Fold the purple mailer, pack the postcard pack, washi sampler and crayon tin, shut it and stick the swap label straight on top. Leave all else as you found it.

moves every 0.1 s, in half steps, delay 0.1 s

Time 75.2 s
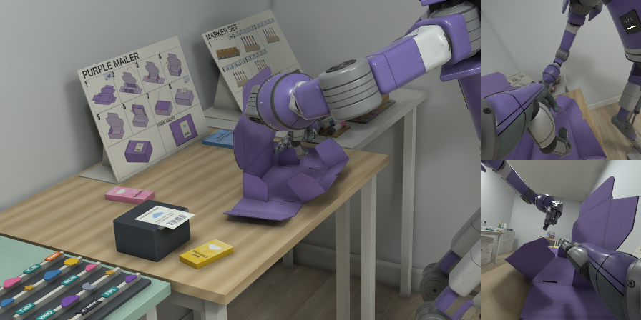C521 R536690732504574433441448438030t556604574i527643597m504654602r482643599e609636794 L532661683529594520470529409021t517479607i517428607m506456574r490460566e545601593

L532510488
R502518501r495496504
Rr495496505
hold
L494508501
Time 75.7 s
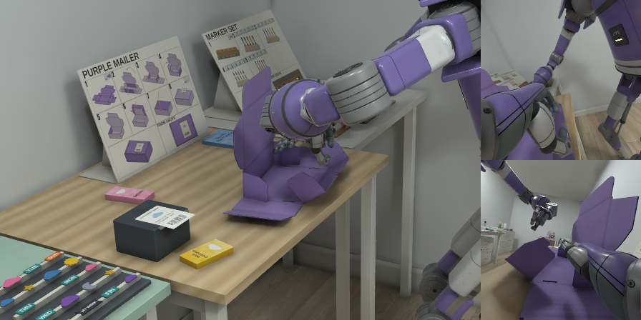C521 R536690732504574433441448438030t556604574i527643597m504654602r482645597e609636794 L544663678539590517471530409021t517479607i517428607m506456574r490460566e548601590

L490526500498504499500
Rr495495506 L488538501
L486542501500504500500
Rr496494507 L486536501500504500500
L484526504
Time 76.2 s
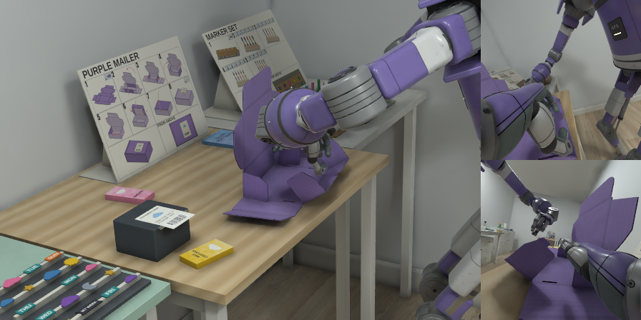C521 R535690732504574433441448438030t556604574i527643597m504654602r482646596e609636794 L542669678540590515469529410021t517479607i517428607m506456574r490460566e546605593

Rr496492508 L483514506
Rr496491509 L478506509
Rr496493507 L472500511
Rr495496504 L468498512
Rr495497503 L474500512t498500500
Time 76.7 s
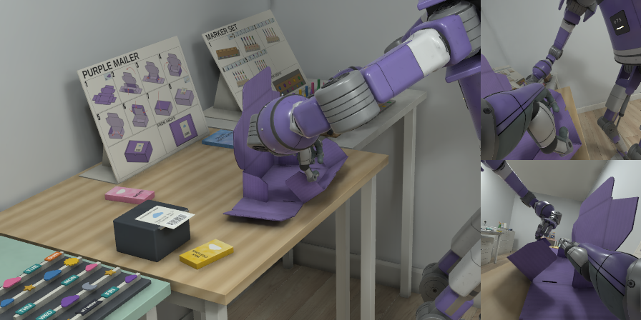C521 R536690732504574433441448438030t556604574i527643597m504654602r482643600e609636794 L537673680540590515468529410020t519478606i517428607m506456574r490460566e543607597

L485502508t497500500
hold
Rr496496504 L496504501t496501500
hold
L491504504
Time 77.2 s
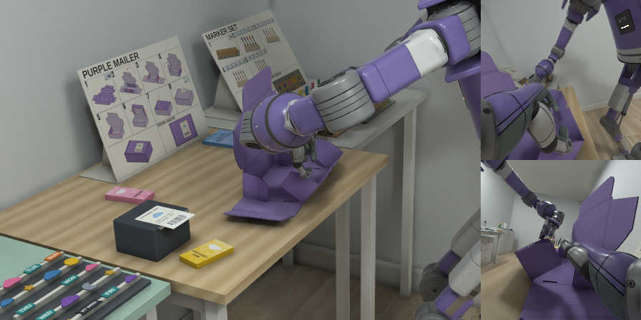C521 R536690732504574433441448438030t556604574i527643597m504654602r482645598e609636794 L534673681540590515468529410020t518477606i517428607m506456574r490460566e542608599

L480506509t496502501e490498517
L470508511
L468512512
R500520502499500494500 L472514513
R495524503501498506500 L478514511
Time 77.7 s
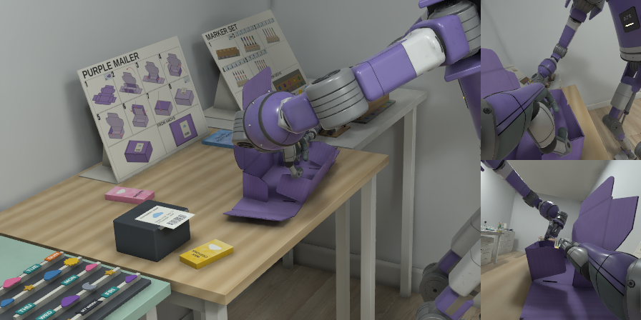C521 R536690732505574433441448438030t556604574i527643597m504654602r482645597e609636794 L529673684540590515468529410020t516478606i517428607m506456574r490460566e539608604

R489526505506496515500 L483512508
R487526507507496519500 L491508504
R485526508507496521500r496496505
R487526505507494521500
R489522505506496515500t499500501 Lt499502501
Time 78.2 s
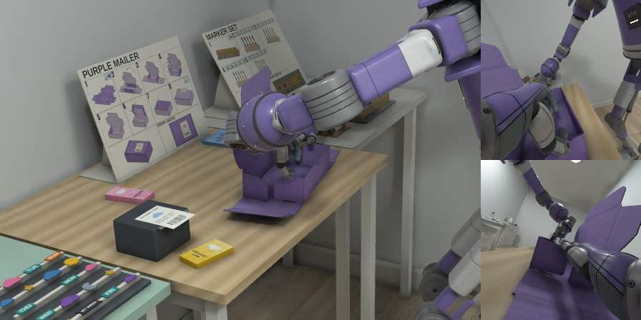C521 R533692733492577437453441434030t556604574i527643597m504654602r482645597e609639791 L525674685540591514468529410020t516478606i517428607m506456574r490460566e537609607

R495522503t499500502
Rr499496505 Lt501501501
Rt502498503 L500504500t502500500
Rr499494506
Rt501497505r499494506 Lt502500500
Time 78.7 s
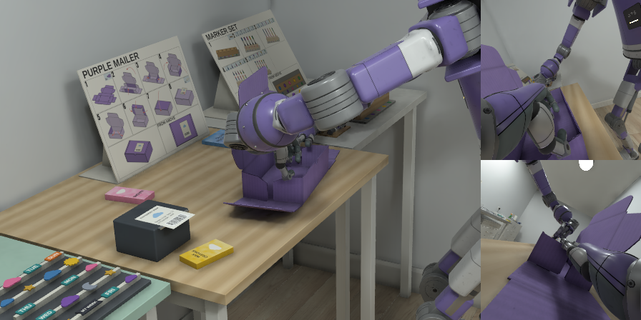C521 R530693734484578439463438431028t553605573i527643597m504654602r481646597e609640790 L525674685540590515468529410022t514480607i517428607m506456574r490460566e537609607

Rt500496506 Lt502500500
Rt499496506
Rt500497505 Lt502499500
hold
hold
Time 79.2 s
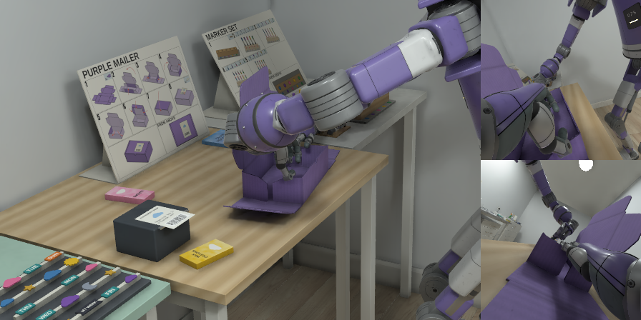C521 R530693734483577439463438431030t550603578i527643597m504654602r482642601e609640790 L525675685540590515468529410021t517479606i517428607m506456574r490460566e537609607

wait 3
Lt499500500
hold
hold
L495482503
L491462504501498504500
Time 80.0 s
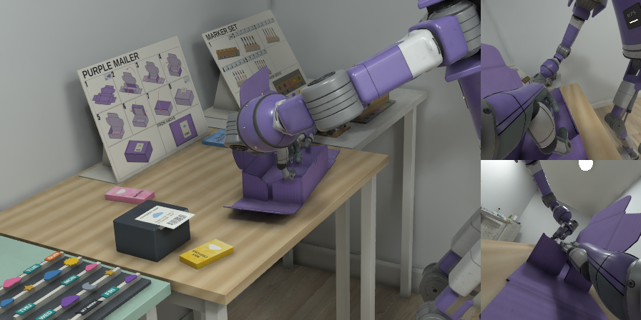C521 R530693734483577439463438431030t551603579i527643597m504654602r482642602e609640790 L525674685540590515468529410020t517478606i517428607m506456574r490460566e538609607

L491446504503496514500
L492444502508496525500e513460460
L489442498509494531500
L485450489510492533500
L469470464508494525500
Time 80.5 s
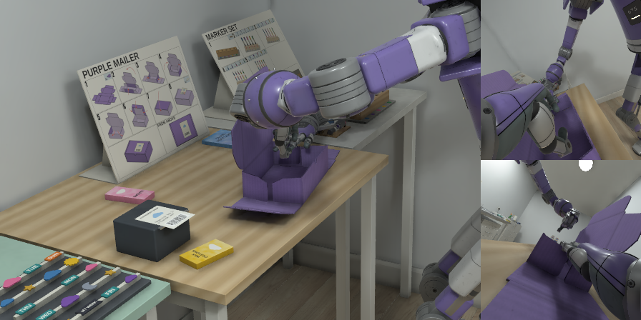C521 R530692734483577439463438431030t550603579i527643597m504654602r482642602e609640790 L522659686521595521466527410020t517478606i517428607m506456574r490460566e540601599

R504524499 L454498435504498516500
L444516419500498508500e519496477
L443528415497500503500e510500489
L441536415e504508499
L444544421498500499500e496516509
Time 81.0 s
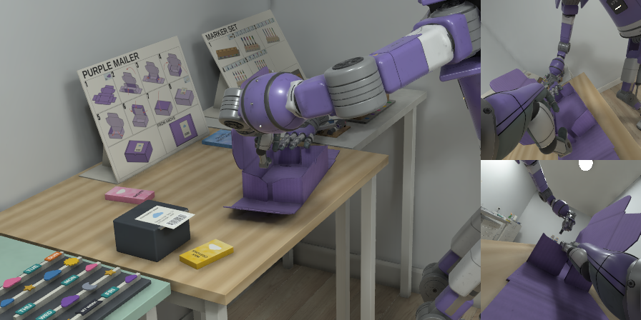C521 R530692734483577439462438431030t550603579i527643597m504654602r482642602e609640790 L509661666509597523465525410020t517478606i517428607m506456574r490460566e546599591

L448562428e488524519
L458570442498500500500
L474548467
hold
hold
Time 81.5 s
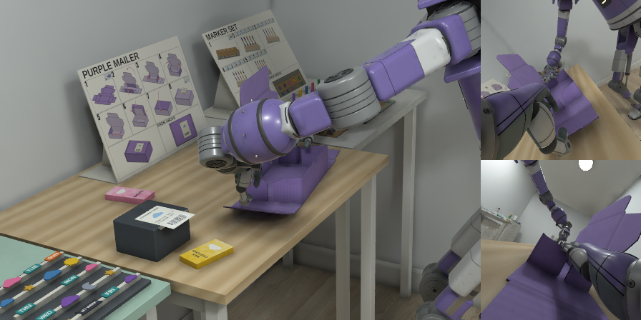C521 R530692734484577439462438431030t550603579i527643597m504654602r482642602e609640791 L499674651509597523465525410020t517478606i517428607m506456574r490460566e544605595

L499502502
hold
L500500516499500502500
L507492556498498509500
L515486589499498513500
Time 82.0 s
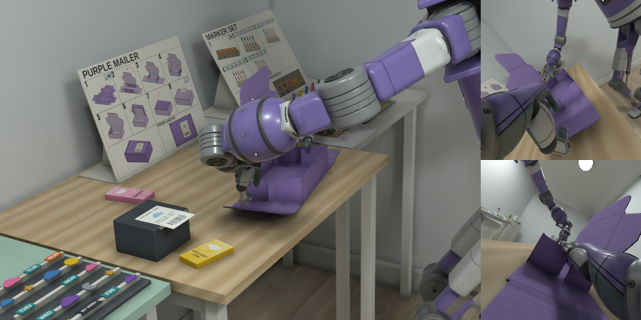C521 R530692734484577439462438431030t550603579i527643597m504654602r482642602e609640791 L499674653508597522465524409020t517478606i517428607m506456574r490460566e544605595

L518484601499498515500e490490509
L514490595499498515500e485488516
L514504585499498513500
L510524561500498508500
L506542535
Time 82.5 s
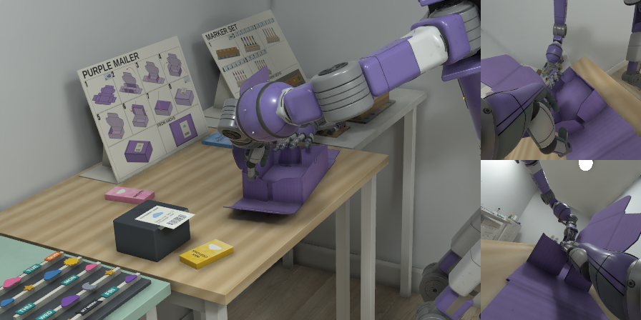C521 R530692734483577439463438431031t550603579i527643597m504654602r482642602e609640790 L503672679495598520464517408020t517478606i517428607m506456574r490460566e541603598

L505548519500500502500
L505534521
L509520531
L513510536
L508500525
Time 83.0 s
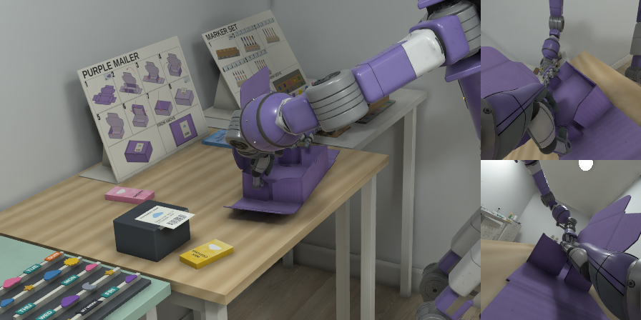C521 R530693734484577439462438431030t550603579i527643597m504654602r483642602e609640790 L506681686493598521464517408021t517478606i517428607m506456574r490460566e539608603

L496492491e499488494
L489480462
L491460453
L492454450500500498500
L488464441501502494500
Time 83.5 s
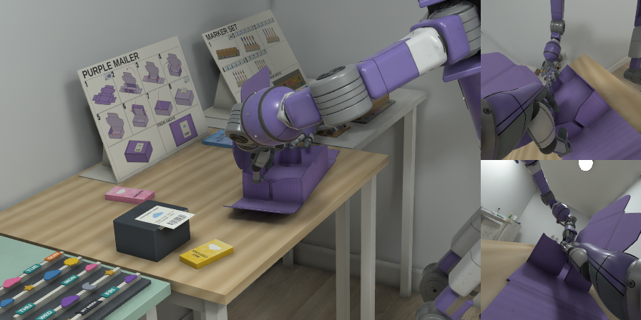C521 R530693734484577439462438431030t550603579i527643597m504654602r483642602e609640790 L505675680493598521464517408021t517478606i517428607m506456574r490460566e541605600

L483482426502502489500
L476504417501502485500e509498488
L474516416500502484500e500504500
L472518416500502484500e497510507
L477518427501502487500e495512512
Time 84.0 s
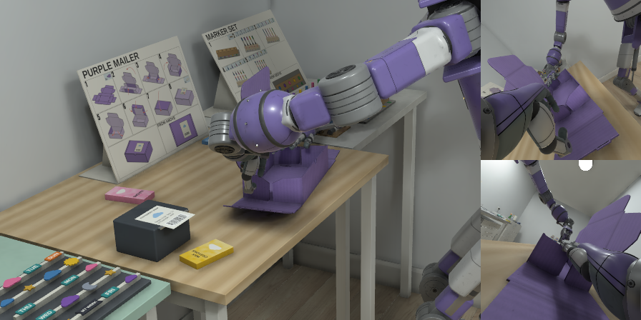C521 R530693734484577439462438431030t550603579i527643597m504654602r483642602e609640791 L501673659504597522464522409021t517478606i517428607m506456574r490460566e544603594

L487512462
hold
L498502500498500499500
hold
hold
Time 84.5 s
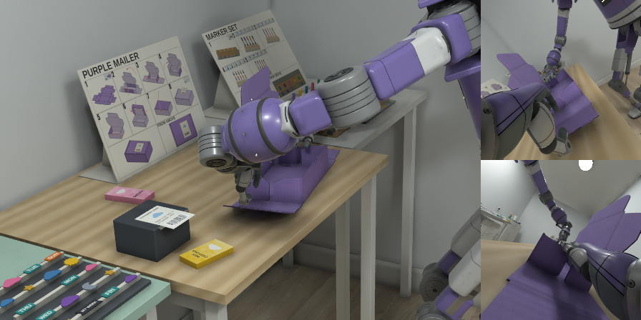C521 R530693734484577439462438431030t550603579i527643597m504654602r483642602e609640790 L499674652509597522465524409021t517478606i517428607m506456574r490460566e544605596

L498538500
L498570499
L498566499
L496546501
L499538504
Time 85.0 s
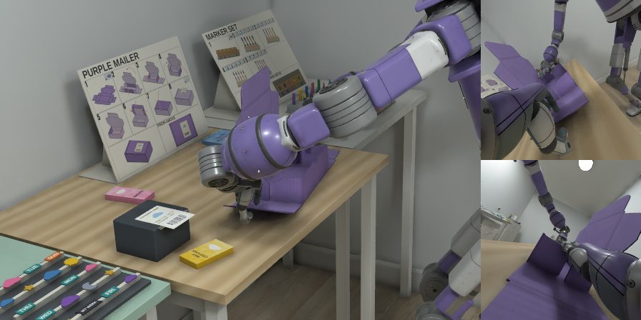C521 R530693734484577439462438431030t550603579i527643597m504654602r483642602e609640790 L499685651509597522465524409021t517478606i517428607m506456574r490460566e543610600

L499534506
L501522512
L504508518
L507500521
L507496521e499490494
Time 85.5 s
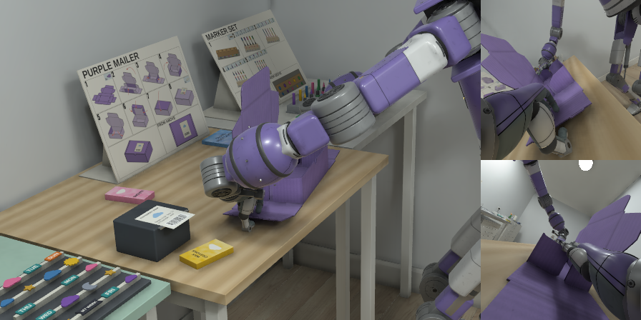C521 R530693734484577439462438431030t550603579i527643597m504654602r483642602e609640790 L500691654509597522465524409021t517478606i517428607m506456574r490460566e542614603

L504486516502500500500e498486492
L501472512504500499500
L502464510
L503462514
L504460518503500497500
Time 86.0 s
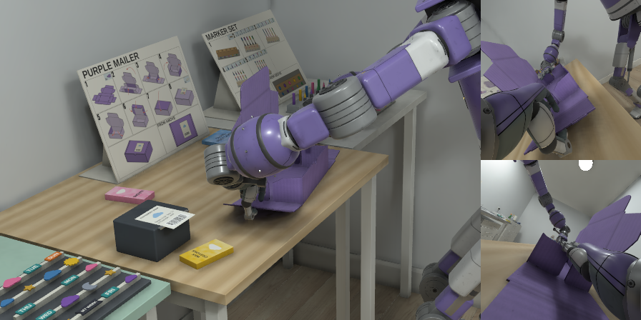C521 R530692734484577439462438431030t550603579i527643597m504654602r483642602e609640790 L501686658509597523465525410021t517478606i517428607m506456574r490460566e543611600

L505458521
L508460525
L508462527502500500500
L510462533e499478494
L511462537
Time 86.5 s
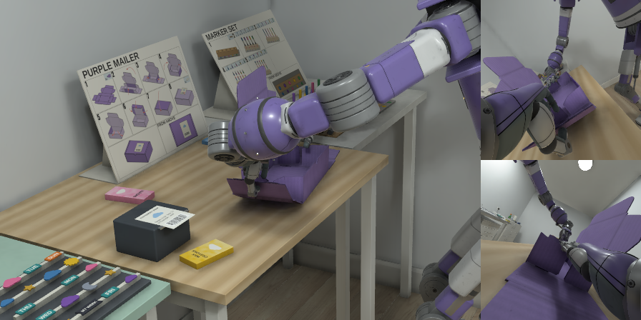C521 R530692735484577439462438431031t551603579i527643597m504654602r482642601e609640790 L504674664510596525465527410021t517478606i517428607m506456574r490460566e544606596

L511466538
L514470540
L514474544
L515480546
L515484548
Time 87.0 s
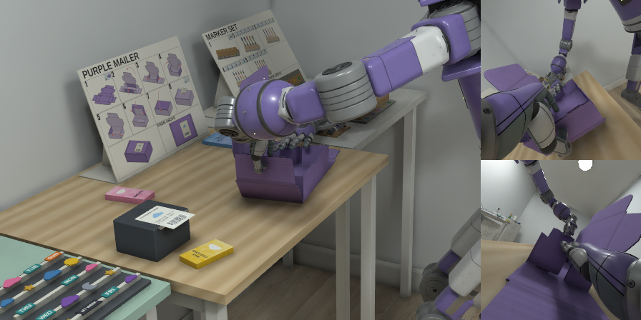C521 R530692734484577439462438431030t550604579i527643597m504654602r482642601e609640790 L508665676510596525465527410021t517478607i517428607m506456574r490460566e543602596

L516486550e487492513
L516494550e486494518
L516502550e486500520
L516504552
L514506544t500499499
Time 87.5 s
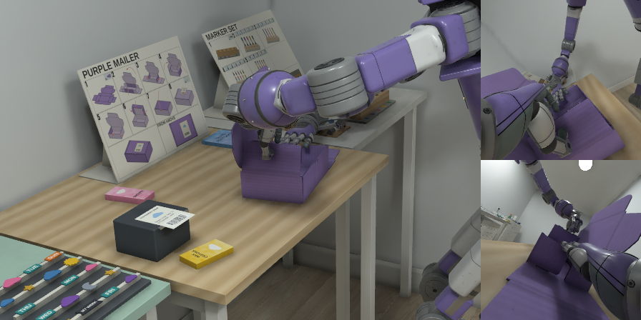C521 R530692734484577439462438431030t549604579i527643597m504654602r483642601e609640790 L513662689510596526465527410021t517479607i517428607m506456574r490460566e539601600

L501502504498500500500
L485500462496500501500
L474496442
L474498440498500500500
L473500439496500501500e513488478
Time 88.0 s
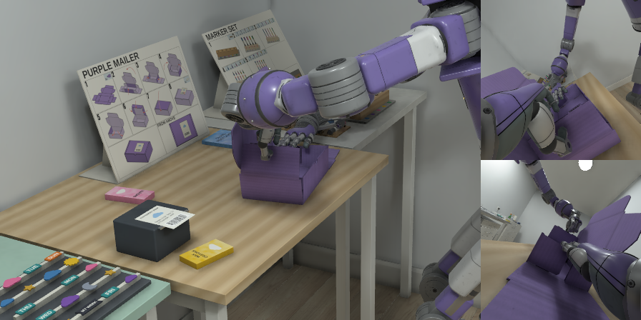C521 R530692734484577439462438431030t549604579i527643597m504654602r483642601e609640790 L511662684509597524465526410020t517478606i517428607m506456574r490460566e540601599

L475502436494500501500e512486481
L473500437494500501500e512490483
L472496435494500501500e512492483
L477472448492500502500e510482483
L483448463492500502500e507472486
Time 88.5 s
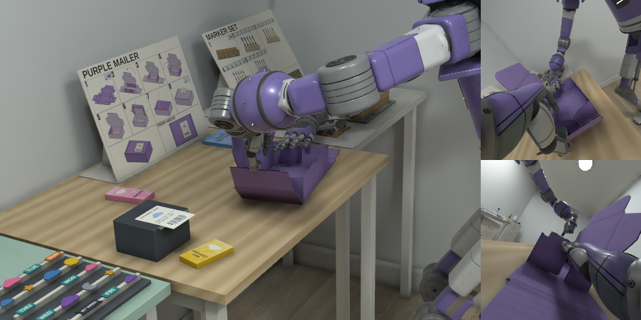C521 R530693734484577439462438431030t549604579i527643597m504654602r483642601e609640790 L504661666508598519465521409020t517478606i517428607m506456574r490460566e544598594

L490460482494500501500
L497488495t500501501
hold
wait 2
Lt501502504i500496506m500500504r500501501
Lt501510513i500486515m499499520r500502514
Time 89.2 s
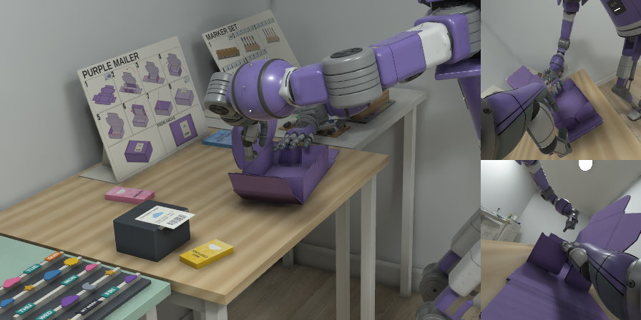C521 R530692734484577439462438431030t549604579i527643597m504654602r483642601e609640790 L503654662507598516465517408021t517479607i517428607m506456574r490460566e545594592

Lt500522517i501474516m498478542r499492537
Lt499528511i504473508m498445543r497455552
Lt500521503i505484501m499447526r498439539
Lt498510499i503494499m500469506r499451514
Lt498504499m500484500r500475500
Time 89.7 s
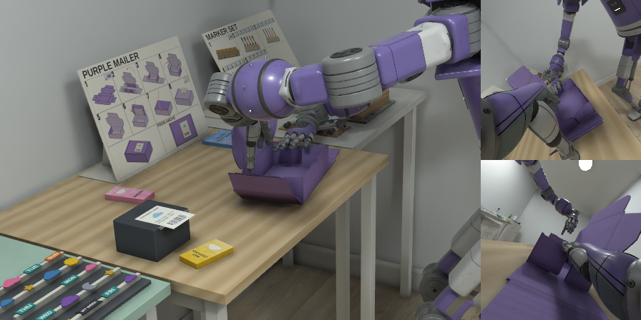C521 R530692734484577439462438431030t549604579i527643597m504654602r483642601e609640790 L503654662507598516465517408090t517508624i520396624m504410626r488421623e545594592

Lr500488498
Lt499499500i500503501m500501500r500497499
L495504497502500500500t500493501i500511501m500511499r500506499
L491508490506500499500t500488501i500515501m500511500r500510499
L490512486508500498500t500486501i500512500m500511500r500510499
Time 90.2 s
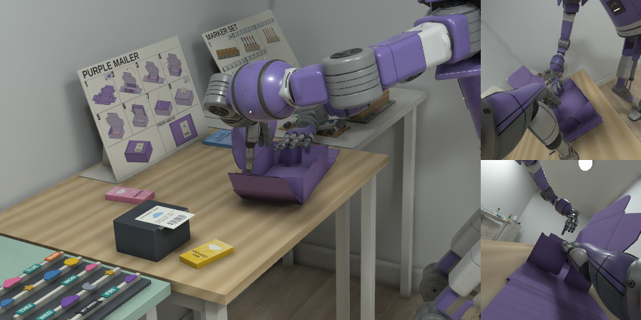C521 R530693734484577439462438431030t549604579i527643597m504654602r483642601e609640790 L503654662507598517465519408088t515506624i521403626m504404625r488400622e545595592

L492512485507500496500t500488500i500511500m500512500r500511500
L492512485507498496500t500489500i500512500m500512500r500513500
L490512486507498496500t500489500i500512500m500512500r500512500
L490512486508500498500t500489500i500512500m500512500r500512500
L493512487508500498500t500490500i500512500m500512500r500512500
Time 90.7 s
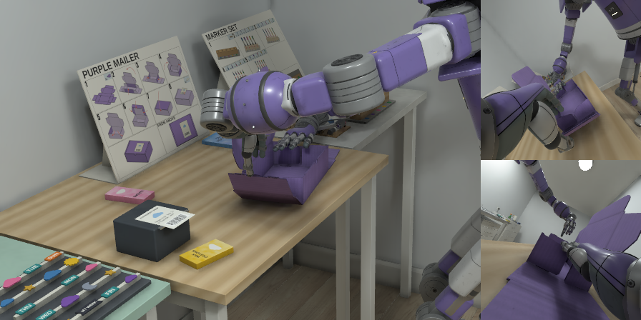C521 R530693734484577439462438431030t549604579i527643597m504654602r483642601e609640790 L501657657510596525466527410049t515487625i521423625m504422625r488419621e546597591

L492512485507498496500t500491500i500505500m500507500r500512500
L492512485507498496500t500490500i500505500m500505500r500505500
L491512488509500496500t500495499i500505499m500503499r500505500
L491512488507500496500t500500499i500501500m500501500r500501500
L490512486508500498500t500499500i500501500r500502500
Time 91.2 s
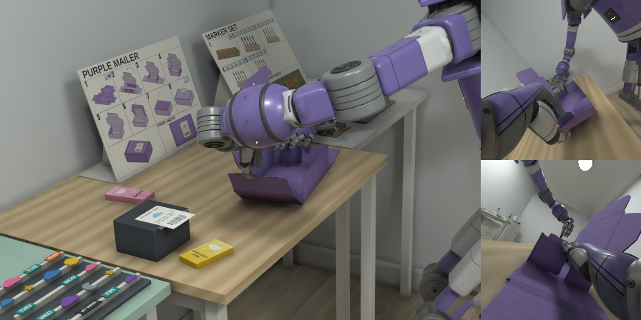C521 R530693734484577439462438431030t549604579i527643597m504654602r483642601e609640790 L499660654512594533468535412025t515474624i521434625m504433625r488432622e546601592

L492512485508498498500t501484496i500508498m500504499
L493512487507498496500t500498500i500501500m500502500
L493514487507500496500t500495499i500503499m500503499
L493514489507500496500t499506502i500496501m500499501e498522511
L493516489508500498500e500524510
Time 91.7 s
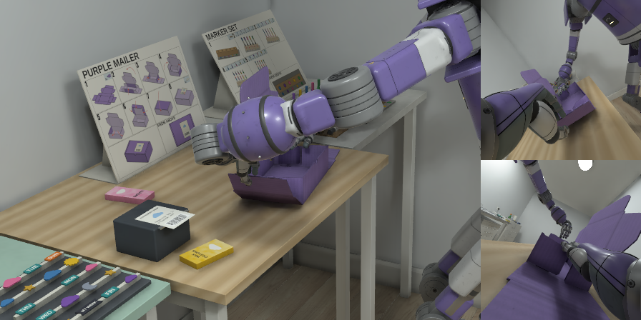C521 R530693734484577439462438431030t549604579i527643597m504654602r483642601e609640790 L498663650514591540469542415016t515468623i521438624m504436625r488433622e545604594

L493516487508498498500t500504501e498522509
L493516489507498496500e496520511
L494514491505500497500e497520513
L495514495504500499500
L496516501502500500500
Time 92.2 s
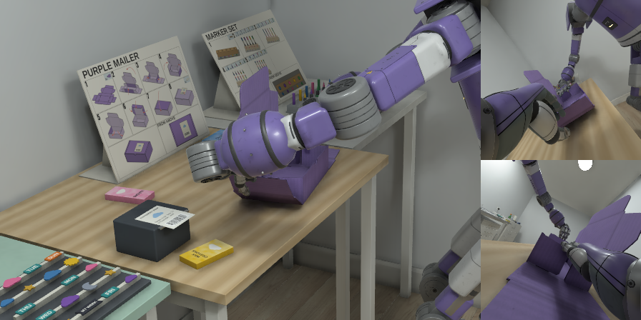C521 R530693734484577439462438431030t549604579i527643597m504654602r483642601e609640790 L497666647516587546471549418022t515472624i521435625m504434626r488433622e545610597

L499516504
L499516506e501516506
L500516508500500498500e504518507
L500516508e502514508
L499514506502500500500e501512506
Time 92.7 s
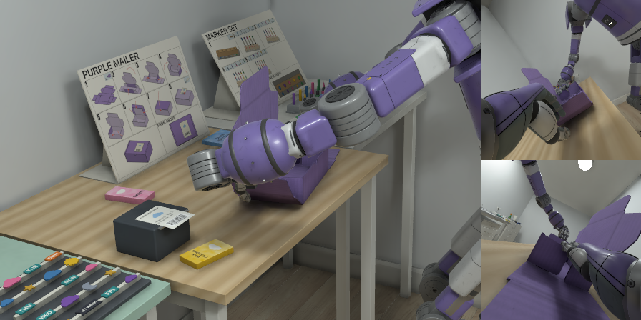C521 R530693734484577439462438431030t549604579i527643597m504654602r483642601e609640790 L497670649517587546471549418022t515472624i521435625m504434626r488433622e544614599

L501510504e503510503
hold
hold
hold
L502494516
L507486531e513502487
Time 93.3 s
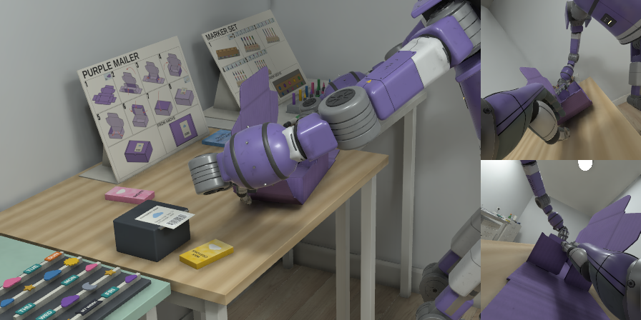C521 R530693734484577439462438431030t549604579i527643597m504654602r483642601e609640790 L498672649517587547471550418022t515472624i521435625m504434626r488433622e545616600

L511484538
L513484538
L514480540500498500500
L514482542
L514484542
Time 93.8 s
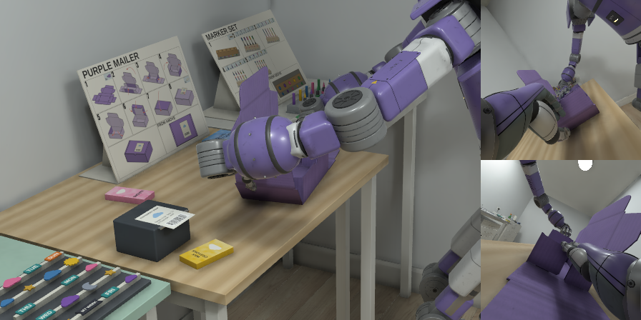C521 R530693734484577439462438431030t549604579i527643597m504654602r483643601e609640790 L501667659516587547472550418022t515472624i521435625m504435626r488433622e548615596

L514486544m500499499
L514490544
L515492546
L515496548
L515498548m500499501e493498506
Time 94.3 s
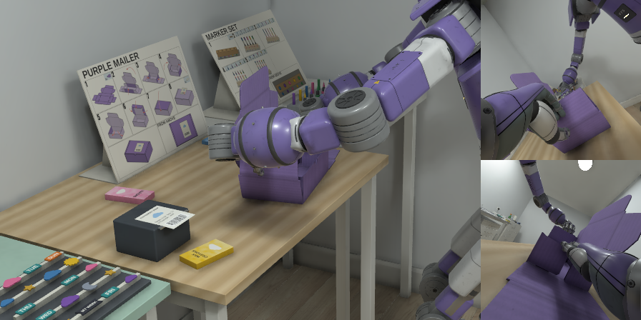C521 R530693734484577439462438431030t549604579i527643597m504654602r483643601e609640790 L505664670516587547472550418022t515472624i521435625m504435624r488433622e548615595

L514504544
L514510542
L513518538
L510520533
L505514521i501497501
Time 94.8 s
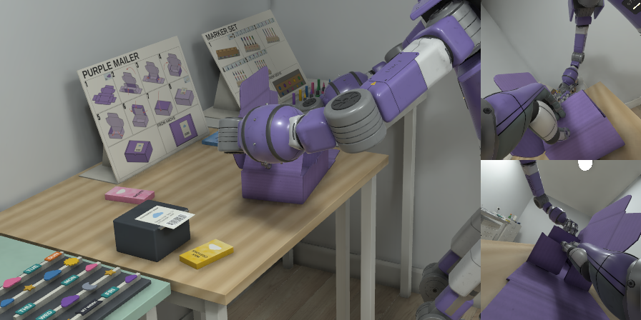C521 R530693734484577439462438431030t549604579i527643597m504654602r483643601e609640790 L510664682516587547472550418022t515472624i521436625m504434625r488433622e547617598

Li501496501
hold
Li500495501
Lt500503500i500492501m500497500r500497500
L498504500498500500500t500509500i500485501m500492500r500492500
L498506500496500501500t500513500i500480500m500488500r500487500
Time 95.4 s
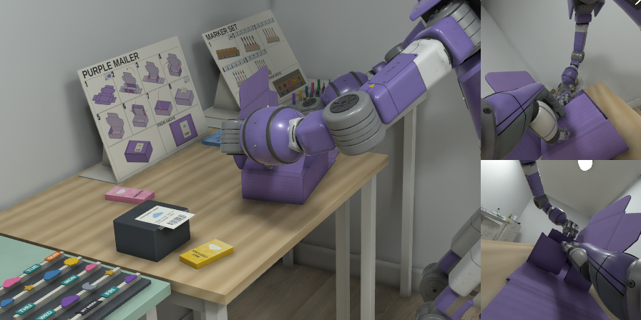C521 R530693734484577439462438431030t549604579i527643597m504654602r483643601e609640790 L511666685516587547472550418024t515473624i521434625m504433625r488433622e547618599

L498508499494500501500i500482499
L498508499494500501500i500487499r500495500
L498508500496500501500i500494499m500498500
L498508499496500501500i500505500m500498500
L498510499494500501500i500509501
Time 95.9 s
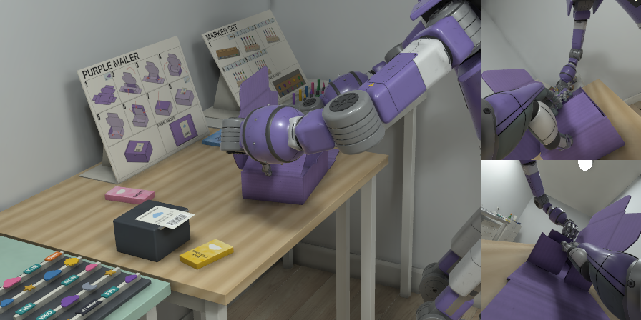C521 R530693734484577439462438431030t549604579i527643597m504654602r482643601e609640790 L511668684515588544471547416054t515486624i521411624m504421625r488420622e546618599

L498510500492500502500i500508501
L497520507489500505500
L499530513483500506500i500503500m500502501
L499532515475500508500
L499532513469500509500e479480515
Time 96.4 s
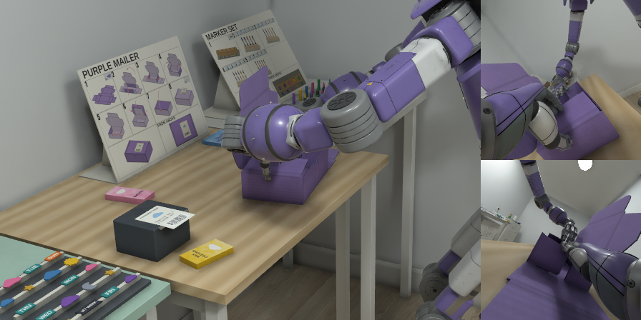C521 R530693734484577439462438431030t549604579i527643597m504654602r482643601e609640790 L511672685512593536470538413051t515486624i521420625m504419625r488420622e545617600

L500528510465500510500m500502500
L500524508468500512500
L499514506479500507500
hold
L498502500
